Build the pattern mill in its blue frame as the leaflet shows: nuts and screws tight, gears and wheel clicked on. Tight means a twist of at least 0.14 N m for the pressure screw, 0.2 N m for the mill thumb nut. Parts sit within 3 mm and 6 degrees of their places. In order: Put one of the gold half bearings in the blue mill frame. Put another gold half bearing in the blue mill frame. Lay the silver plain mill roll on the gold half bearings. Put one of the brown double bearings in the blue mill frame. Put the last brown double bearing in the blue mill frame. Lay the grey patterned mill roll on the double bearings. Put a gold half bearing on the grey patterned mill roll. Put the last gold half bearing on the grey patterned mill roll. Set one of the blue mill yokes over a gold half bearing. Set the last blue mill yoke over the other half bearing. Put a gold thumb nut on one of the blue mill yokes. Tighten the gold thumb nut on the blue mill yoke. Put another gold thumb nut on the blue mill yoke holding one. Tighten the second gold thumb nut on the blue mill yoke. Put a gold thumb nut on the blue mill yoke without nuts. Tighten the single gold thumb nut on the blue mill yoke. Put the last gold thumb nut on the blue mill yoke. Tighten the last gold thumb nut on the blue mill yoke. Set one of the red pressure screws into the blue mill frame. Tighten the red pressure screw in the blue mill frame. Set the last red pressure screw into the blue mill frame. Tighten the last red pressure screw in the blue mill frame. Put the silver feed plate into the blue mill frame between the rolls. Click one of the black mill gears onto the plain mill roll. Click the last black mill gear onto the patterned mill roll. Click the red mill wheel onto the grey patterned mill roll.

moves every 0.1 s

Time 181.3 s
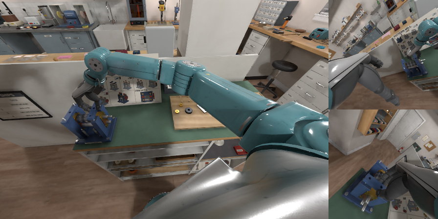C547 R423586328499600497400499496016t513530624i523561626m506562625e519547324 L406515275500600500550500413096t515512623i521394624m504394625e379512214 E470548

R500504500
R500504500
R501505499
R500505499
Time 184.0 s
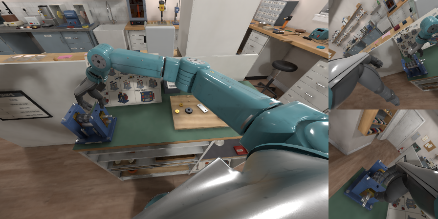C547 R428582329499600498400499496036t515522625i524572626m506572626e522546326 L406515275500600500550500413096t515512623i521394624m504394625e379512214 E470548

R551485516500504500500e551494518
R560497518500508500500e561499516
R564504519499512500500e566503511
R565507520499515499500e567505504
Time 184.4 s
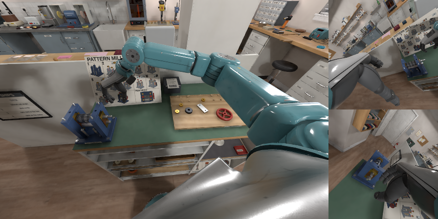C547 R453581336498600498400498509036t515522625i524572626m506572626e545545332 L406515275500600500550500413096t515512623i521394624m504394625e379512214 E470548

R565508520499516499500e564502499
R565508519500517499500
R565508519500517499500
R565507519500516499500
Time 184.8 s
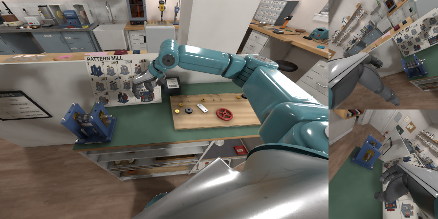C547 R480584345498600499405498533036t515522625i524572626m506572626e572546330 L406514275500600500550500413096t515512623i521394624m504394625e379512214 E470548

R564507519499516499500
R564507519499516499500
R564507519500516499500
R564508519500516499500
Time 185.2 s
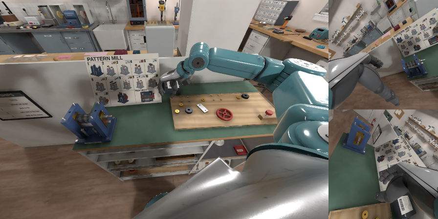C547 R507587353498600499416499554036t515522625i524572626m506572626e595545319 L406514275500600500550500413096t515512623i521394624m504394625e379512214 E470548

R563508519500516499500
R564507519500517499500
R564507519500517499500
R564507519500516499500
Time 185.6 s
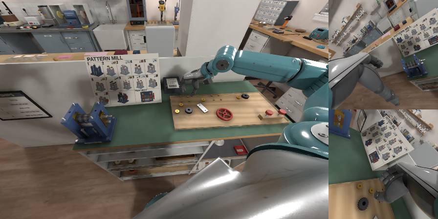C547 R534590361498600499431499572036t515522625i524572626m506572626e611540305 L406514275500600500550500413096t515512623i521394624m504394625e379512214 E470548

R564507519500516499500
R564507519500516499500
R564508520500517499500
R564508520500517499500e511495481
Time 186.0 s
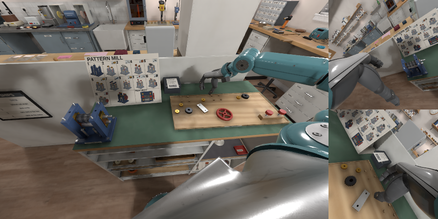C547 R561593369499600499450500587036t515522625i524572626m506572626e619535294 L406514275500600500550500413096t515512623i521394624m504394625e379512214 E470548

R564508519500516499500
R563506519501516500500
R564507519501516499500
R563507519500516499500
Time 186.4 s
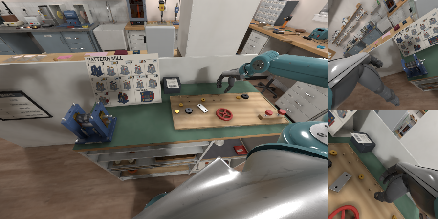C547 R588596377499600500471500596036t515522625i524572626m506572626e621534288 L406515275500600500550500413096t515512623i521394624m504394625e379512214 E470548

R558507517500515499500
R551506515501513499500
R538504511501510499500
R527503509500507500500
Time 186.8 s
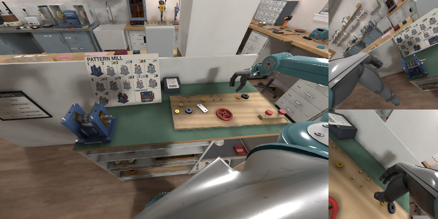C547 R607598382499600500488500599036t515522625i524572626m506572626e621534289 L406515275500600500550500413096t515512623i521394624m504394625e379512214 E470548

R529504510500504500500
R537508511
R541518512
R539528512
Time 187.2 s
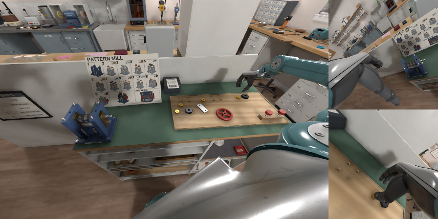C547 R622604387499600500490500600036t515522625i524572626m506572626e619537293 L406515275500600500550500413096t515512623i521394624m504394625e379512214 E470548

R527529509
R514525504
R505518501
R502512500
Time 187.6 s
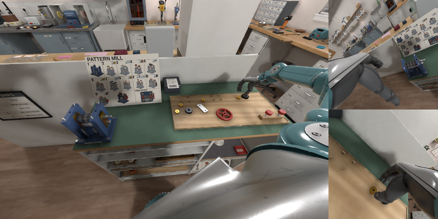C547 R627613389499600500490500600036t515522625i524572626m506572626e615541300 L406515275500600500550500413096t515512623i521394624m504394625e379512214 E470548

R501506500
hold
hold
hold
hold
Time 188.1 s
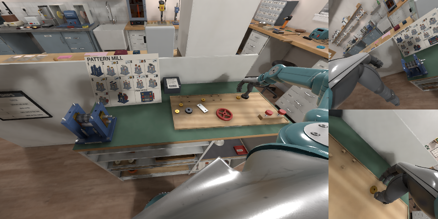C547 R628614389500600500490500600036t515522625i524572626m506572626e615541300 L406515275500600500550500413096t515512623i521394624m504394625e379512214 E470548

R499510500
R499519500500501499500
R499521501
R500517501
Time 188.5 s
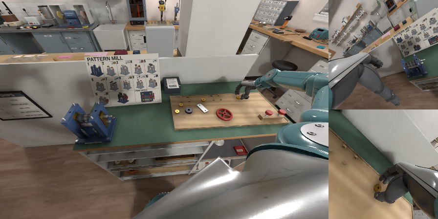C547 R627621389500600500491500600036t515522625i524572626m506572626e613543302 L406515275500600500550500413096t515512623i521394624m504394625e379512214 E470548

R499513500
R500509500
hold
R500502500
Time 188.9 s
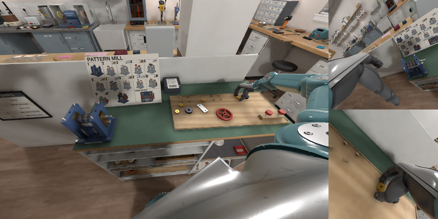C547 R627624389500600500491500600036t515522625i524572626m506572626e612545304 L406515275500600500550500413096t515512623i521394624m504394625e379512214 E470548

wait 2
Rt500504500i500496500m500497500
Rt500506500i500493500m500494500
Rt500506500
R500501499499500500500t500505500i499492499m500494500
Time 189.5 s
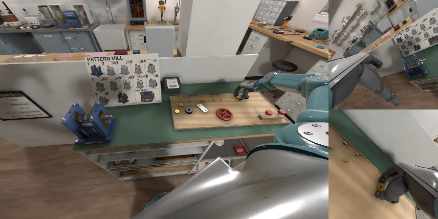C547 R627624389500600501491499600027t515526625i525568626m506567626e612545304 L406515275500600500550500413096t515512623i521394624m504394625e379512214 E470548

Rt500505500i499492499m500494500
R500501500t500505500i500492500m500494500
Rt500501499i500499499m500499499
Rt501509497i499497498m500496498
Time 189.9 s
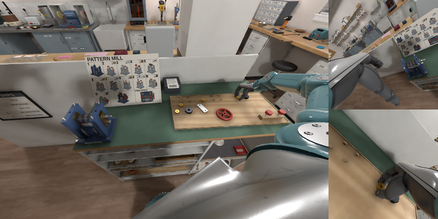C547 R627624389500600500492500600020t515528625i524562626m506564626e612545304 L406515275500600500550500413096t515512623i521394624m504394625e379512214 E470548

Rt502517495i498494498m500493497
Rt502521493i498491497m500491496
Rt502519494
Rt502519494i499490497m499490496
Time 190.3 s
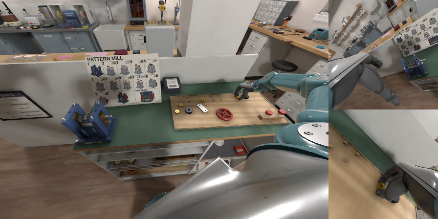C547 R627624389500600500491500600018t515530624i524562625m507563625e612545304 L406515275500600500550500413096t515512623i521394624m504394625e379512214 E470548

hold
hold
R500490500
R500479500
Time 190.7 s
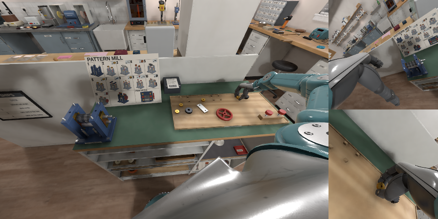C548 R627623389500600500491500600018t515530624i524562625m506563625e612545303 L406515275500600500550500413096t515512623i521394624m504394625e379512213 E470548

R500465500
R500458500
R500462500
R500473500
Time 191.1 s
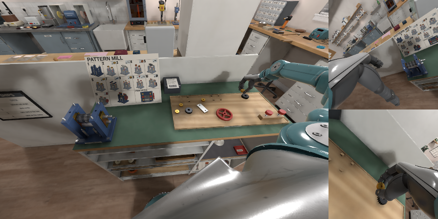C547 R627608389501600500491500600018t515530624i524562625m506563625e616540298 L406515275500600500550500413096t515512623i521394624m504394625e379512214 E470548

R500486500
hold
R500499500
hold
hold
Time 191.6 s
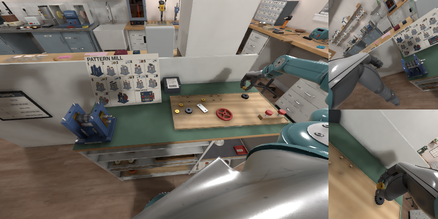C547 R627604389500600500491500600018t515530624i524562625m506563625e617539297 L406515275500600500550500413096t515512623i521394624m504394625e379512214 E470548

B502504500
B507514500
B513527500
R496498500 B519540499
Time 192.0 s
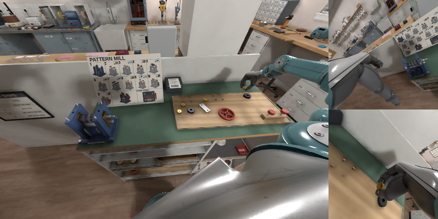C548 R627604389500600500491500600018t515530624i524562625m506563625e615539297 L406514275500600500550500413096t515512623i521394624m504394625e378512213 E470548

B523548499
B524550499
B523547500
B520540500
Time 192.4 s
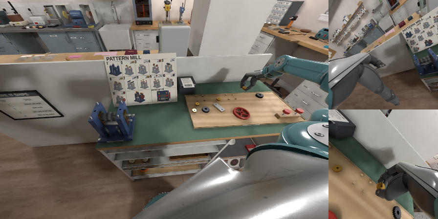C547 R627604389500600500491500600018t515530624i524562625m506563625e617539297 L406515275500600500550500413096t515512623i521394624m504394625e379512214 E470548

B514529500
B507515499
hold
hold
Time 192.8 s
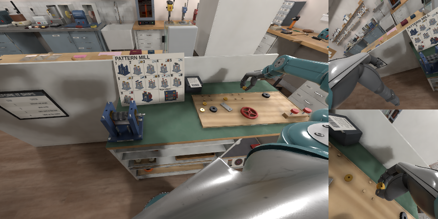C547 R627604389501600500492500600018t515530624i524562625m506563625e617539297 L406515275500600500550500413096t515512623i521394624m504394625e379512214 E470548

hold
hold
hold
hold
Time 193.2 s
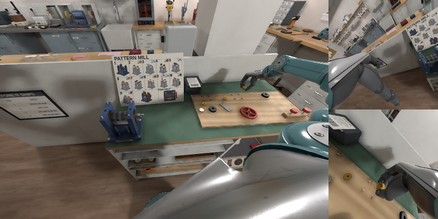C547 R627604389500600500491500600018t515530624i524562625m506563625e617539297 L406515275500600500550500413096t515512623i521394624m504394625e379512214 E470548

hold
hold
R498499500
R493494498
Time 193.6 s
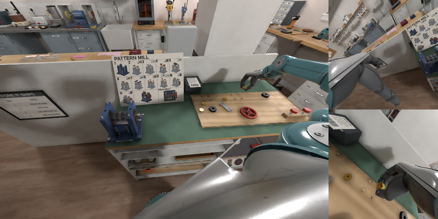C547 R627604389500600500491500600018t515530624i524562625m506563625e617539297 L406515275500600500550500413096t515512623i521394624m504394625e379512214 E470548

R484489495
R466487491
R450487487500499500500
R440489484500496500500
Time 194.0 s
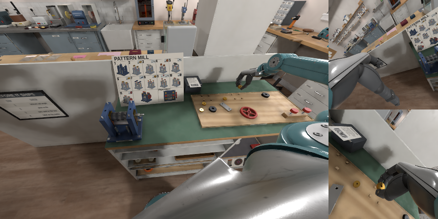C547 R614599386501600500491500600018t515530624i524562625m506563625e620535292 L406515275500600500550500413096t515512623i521394624m504394625e379512214 E470548

R436490483500491500500
R434491483499486501500
R434491483499483501500
R434491483500481501500
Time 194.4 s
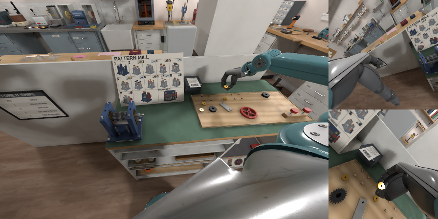C547 R587595378501600500474500596018t515530624i524562625m506563625e620533290 L406515275500600500550500413096t515512623i521394624m504394625e379512214 E470548

R434491483500480501500
R434491483499480501500i498490497m500492497
R435491483499480500500
R435491484500480500500
